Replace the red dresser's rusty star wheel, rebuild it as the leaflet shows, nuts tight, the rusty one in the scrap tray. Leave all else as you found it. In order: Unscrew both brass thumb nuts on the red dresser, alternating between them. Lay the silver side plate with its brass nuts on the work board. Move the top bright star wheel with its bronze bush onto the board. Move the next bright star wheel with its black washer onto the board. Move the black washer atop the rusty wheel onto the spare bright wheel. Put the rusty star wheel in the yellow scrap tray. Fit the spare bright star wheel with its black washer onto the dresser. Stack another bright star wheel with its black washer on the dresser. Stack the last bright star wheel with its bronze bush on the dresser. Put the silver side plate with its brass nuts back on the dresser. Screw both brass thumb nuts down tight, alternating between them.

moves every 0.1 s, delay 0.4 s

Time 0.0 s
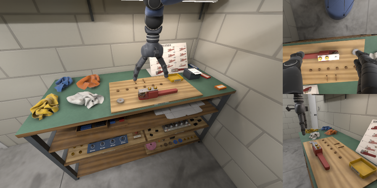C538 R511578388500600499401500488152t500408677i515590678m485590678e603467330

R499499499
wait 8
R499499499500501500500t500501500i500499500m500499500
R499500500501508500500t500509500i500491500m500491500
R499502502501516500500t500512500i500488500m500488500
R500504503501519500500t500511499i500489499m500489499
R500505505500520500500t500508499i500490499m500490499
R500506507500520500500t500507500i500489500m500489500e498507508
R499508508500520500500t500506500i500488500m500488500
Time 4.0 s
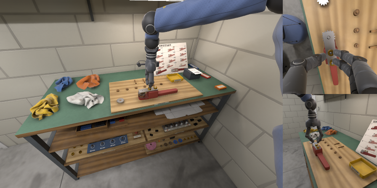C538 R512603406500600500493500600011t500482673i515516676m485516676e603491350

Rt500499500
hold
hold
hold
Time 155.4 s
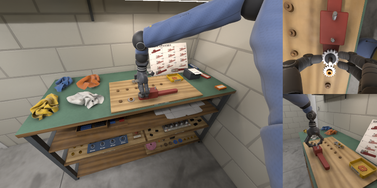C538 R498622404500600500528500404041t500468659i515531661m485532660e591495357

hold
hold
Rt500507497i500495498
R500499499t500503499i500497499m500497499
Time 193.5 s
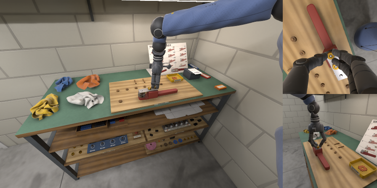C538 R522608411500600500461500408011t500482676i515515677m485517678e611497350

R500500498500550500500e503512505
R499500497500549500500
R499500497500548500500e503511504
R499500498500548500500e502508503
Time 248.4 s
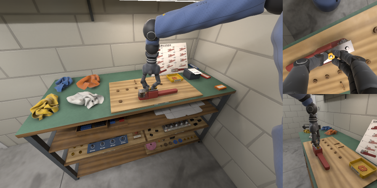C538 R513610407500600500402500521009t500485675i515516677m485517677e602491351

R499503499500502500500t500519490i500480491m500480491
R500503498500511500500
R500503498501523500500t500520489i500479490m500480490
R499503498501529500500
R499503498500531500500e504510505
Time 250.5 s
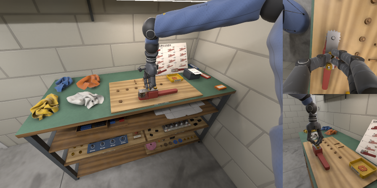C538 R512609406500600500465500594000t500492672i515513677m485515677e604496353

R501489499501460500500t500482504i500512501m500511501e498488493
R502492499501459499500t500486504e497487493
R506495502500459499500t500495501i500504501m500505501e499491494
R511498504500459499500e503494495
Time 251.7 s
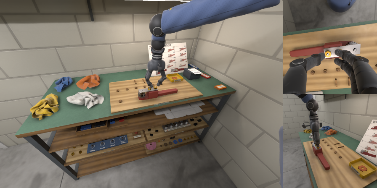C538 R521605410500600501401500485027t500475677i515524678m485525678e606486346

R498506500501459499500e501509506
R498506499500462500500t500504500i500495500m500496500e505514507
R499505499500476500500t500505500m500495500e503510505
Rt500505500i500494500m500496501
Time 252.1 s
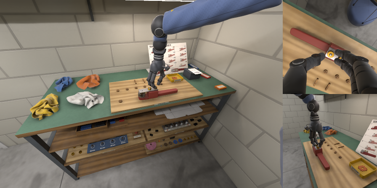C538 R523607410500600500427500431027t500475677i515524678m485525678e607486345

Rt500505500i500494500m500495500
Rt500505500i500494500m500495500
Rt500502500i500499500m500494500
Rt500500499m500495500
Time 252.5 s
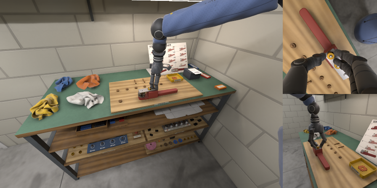C538 R522609411500600501464501407018t500479677i515519678m485520678e607489347

Rt500505498i500495498m500498499
Rt500508497i500492497m500496497
Rt500508497
Rt500505498i500495498m500497498
Rm500498499
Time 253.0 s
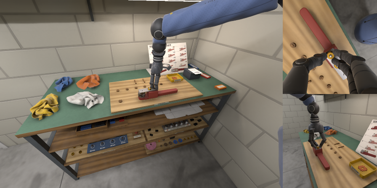C538 R522609411500600501464501407013t500481676i515517679m485516679e607489347

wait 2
R500499499500520500500
R500499499500540500500
R501500498500549501500e507514506
R500500498500549501500t500504499
R500499498500549500500
R500500498500549500500e505514506
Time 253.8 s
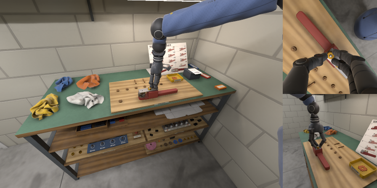C538 R523609411500600501439501421011t500483676i515516678m485515677e608491348

R499500498500549501500m500497500
R499500497500549501500e505512504
R499500498500549500500
R499500498500550500500e503512505
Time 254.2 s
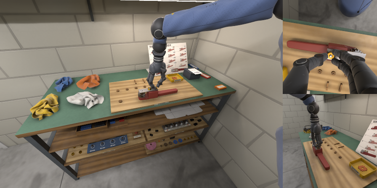C538 R523609410500600501402500481010t500483676i515516678m485515677e611496350

R499500498500549501500
R499501498500549501500e504512505
R498501498500550500500
R498500498500549500500
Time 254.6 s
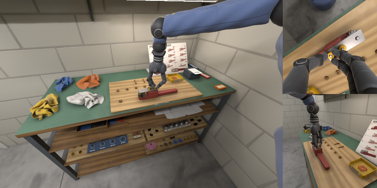C538 R523609410500600501415500552010t500483676i515515678m485515678e613500351

R498501498500549501500m500498499e502512504
R498500499500536501500t500502499i500498499m500499499
R499497499500517500500t500498500i500503500m500503500e498496499
R499495499500493500500t500493500i500508500m500508500e495484495
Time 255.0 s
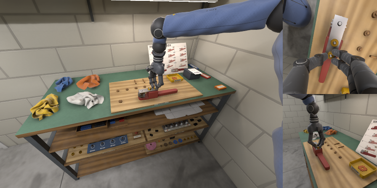C538 R522609409500600501462500593009t500483676i515515678m485515678e613503352

R499493499500471499500t500492501i500509501m500508501e494480493
R500493499500459499500e496486494
R501494499500454500500m500503500e498490495
R501496500500453500500i500501500e499491496
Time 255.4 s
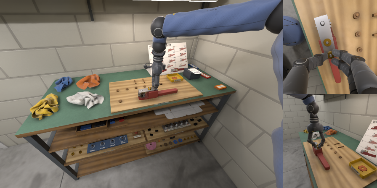C538 R522609409500600500501500600012t500482676i515516677m485516678e614504353

R500497500500452500500e497491497
R500498500500452499500
R499498500500452499500
R499499500500451499500e495492497
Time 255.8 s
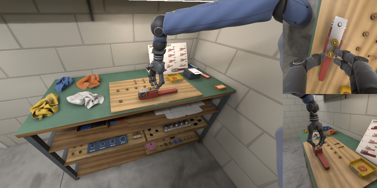C538 R523607409500600500437500577026t500475677i515524678m485524678e611496349

R499498500500452500500
R500498499500454500500
R499498500500455499500
R499499500501454499500
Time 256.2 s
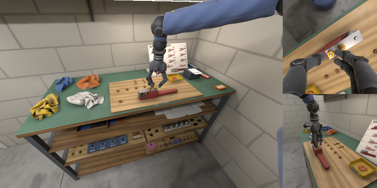C538 R523607410500600500403500526027t500475677i515524678m485524678e610493348

R498498500501451499500
R499498500500450500500e494492497
R498499500500450499500
R498499499500450499500e491489497
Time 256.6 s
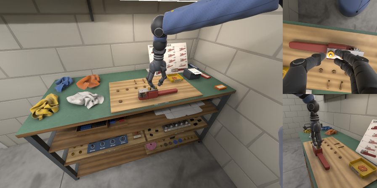C538 R523607410500600500409500459027t500475677i515524678m485524678e608489347

R498498499500449499500
R498498499500450500500e491489495
R498499499500449500500
R498498498500450500500
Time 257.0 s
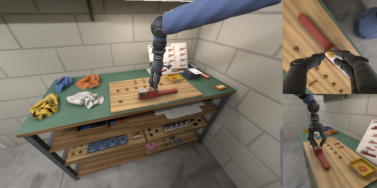C538 R522607411500600501461501408027t500475677i515524678m485524678e605485345

R498501498500450499500e490489496
R498504498501450499500
R498505498500449499500e488490497
R499506498500449500500e488491497
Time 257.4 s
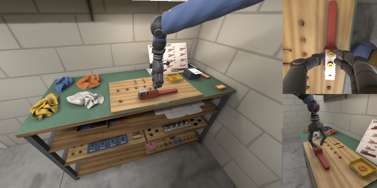C538 R522606411500600500534500406027t500475677i515524678m485524678e601479342

R498504499500460500500t500506500i500495500m500496500e492495499
R499501499500481500500e502504503
Rt500506500i500495500m500496500
R500499499t500506500i500495500m500495500
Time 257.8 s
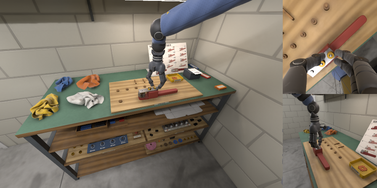C538 R522609410501600500589500455027t500475677i515524678m485524678e596474341

Rt500503500i500495500
Rt500501499i500494500m500501500
Rt500508497i500495498m500495498
Rt500520491i500486494m500486494
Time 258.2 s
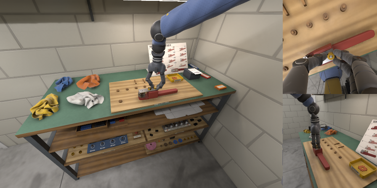C538 R522610410500600500598500480017t500480677i515519678m485520678e595473340

Rt500525488i500483492m500482493
Rm500484494
Rt500524488i500482492m500483493
Rt500527487i500480491m500481492
Rt500529485i500478490m500478491
Rt500530484i500477489m500477490
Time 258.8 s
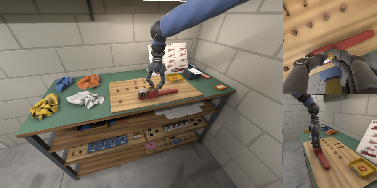C538 R522610410500600500598500479010t500484676i515516678m485517677e595473340

Rt500519490i500482492m500480492
R499502498500507500500i500482491m500479491e510515509
R500502498500518500500t500520489i500481491e523533517
R500503498500527500500e529545522
R500503498499531500500t500521488i500480490m500478490e524541520
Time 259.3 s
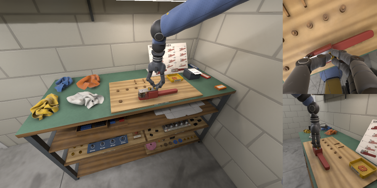C538 R522609411500600501598500479000t500492673i515512677m485516677e595473340

R500503498499531500500
R499503498500530500500
R499503498500531500500
R499503498499531500500
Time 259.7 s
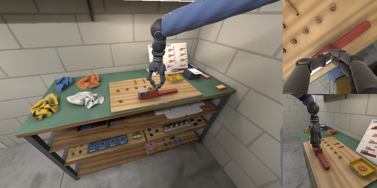C538 R522609411500600501585501447000t500492673i515512677m485516677e606487346

R499503498499531500500
R499503498499531500500e501508504
R499503498499527500500e498501501
R499499499500490500500e501502501
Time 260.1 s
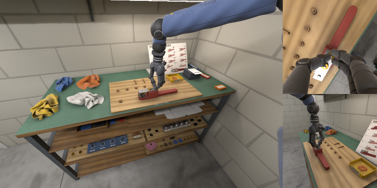C538 R522609411500600501559501419000t500492673i515512677m485516677e608490348

hold
hold
hold
hold
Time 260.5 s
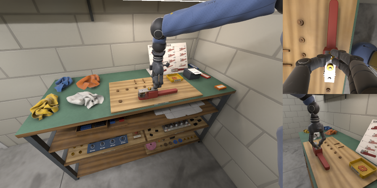C538 R522609411500600501528501404000t500492673i515511677m485517677e608492348

R499498499500500500500
hold
hold
hold
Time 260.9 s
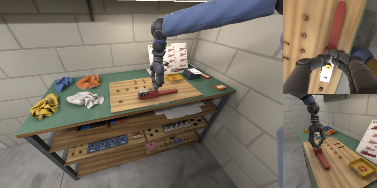C538 R522609411500600501542501409000t500492673i515508675m485517677e609492348

R498499499t500520488i500486492m500478490
R498499498499499499500t500509494i500495496m500487494
Rt500492501i500509501m500501499
R498498498t500482504i500517503m500509501
R498493498500499500500t500479505i500520504m500510501
R499488498t500483504i500517503m500510501
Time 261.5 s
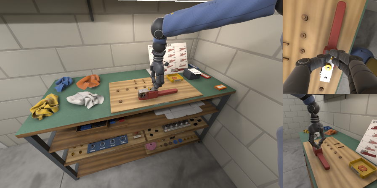C538 R522609411500600501542501409000t500492673i515508675m485516678e609492348

R499484499t500494501i500506501m500504501
R499482499t500497500i500503500m500503500
R499479499t500491500i500510500m500510500
R499475499t500482500i500518500m500518500
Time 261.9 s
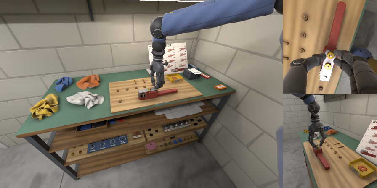C538 R522607411500600500543500410031t500473677i515526678m485525678e608491348

R499467498m500517500e497485491
R499461498e495480487
R499460498e489471483
R498463499e488471483
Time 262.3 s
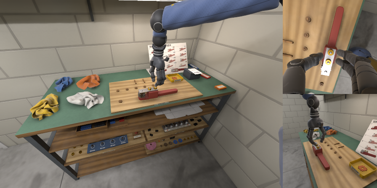C538 R522598411500600500543500410050t500463677i515536679m485535678e608487345

R498468499e491480488
R499475499e495490493
R500483499e497494496
R499488499
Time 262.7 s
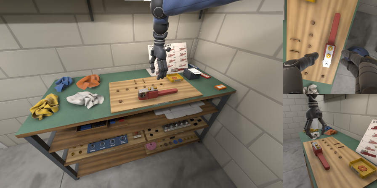C538 R522583411500600500543500410070t500453677i515545678m485546678e604476338

hold
hold
hold
R500498499
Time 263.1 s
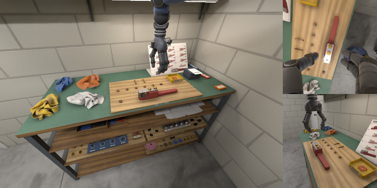C538 R522575411500600500543500410070t500453677i515545678m485546678e603472336

hold
hold
hold
hold
hold
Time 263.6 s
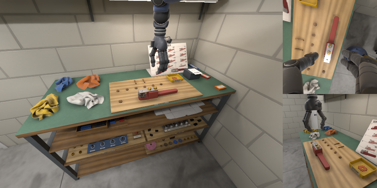C538 R522574411501600500543500410070t500453677i515545678m485546678e603472335

hold
hold
hold
hold
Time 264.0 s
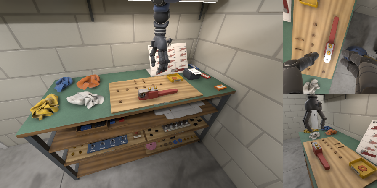C538 R522574411501600500543500410070t500453677i515545678m485546678e602472335

hold
hold
hold
hold
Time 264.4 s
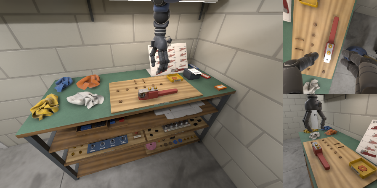C538 R522574411501600500543500410070t500453677i515545678m485546678e602472335

done
